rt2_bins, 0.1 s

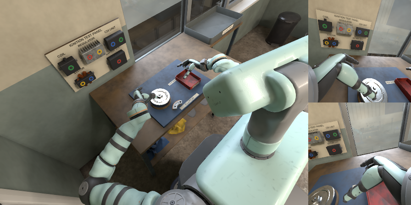R 521 -270 905, 39 72 -57, 88 -48 0, 60, tips 13 -11 103, 13 88 104, 5 36 63. L 523 -26 938, 12 -81 -57, -99 -14 0, 60, tips 13 11 103, 13 -88 104, 5 -36 62. Base. Camera 124 232 1529, 46 -33 -82, -68 -73 -9

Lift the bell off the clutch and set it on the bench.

0 128 128 128 128 128 128 70 128 129 128 128 126 128 128 128 128 128 127 125 128 128 128 70 128 127 128 128 130 128 128 128 128 128 128 128
